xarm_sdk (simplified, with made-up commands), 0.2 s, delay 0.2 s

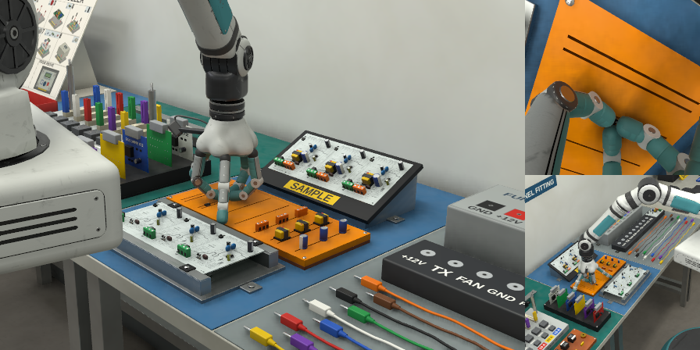R 552 411 0, 0 0 -100, 97 -26 0, 6, tips 0 -10 132, 112 -36 129, 8 8 132, -7 9 132, -110 -36 131. Base. Camera -56 -691 488, 50 80 -33, 85 -52 1
arm.set_servo_cartesian([551.7, 411.2, 0.1, -179.8, -0.1, 74.9])
arm.set_gripper_position(32)
arm.move_thumb(0.0, -10.0, 132.4)
arm.move_index(111.6, -36.1, 129.5)
arm.move_middle(7.8, 8.4, 132.3)
arm.move_ring(-7.1, 9.0, 132.5)
arm.move_little(-110.5, -35.8, 131.4)
base.move(0.0, 0.0, 0.0)

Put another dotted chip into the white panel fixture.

arm.set_servo_cartesian([551.4, 411.2, 4.2, -179.7, 0.0, 81.0])
arm.set_gripper_position(13)
arm.move_thumb(0.0, -8.0, 130.9)
arm.move_index(111.3, -36.3, 129.8)
arm.move_middle(5.5, 7.6, 131.5)
arm.move_ring(-6.0, 7.6, 131.3)
arm.move_little(-113.5, -36.9, 128.3)
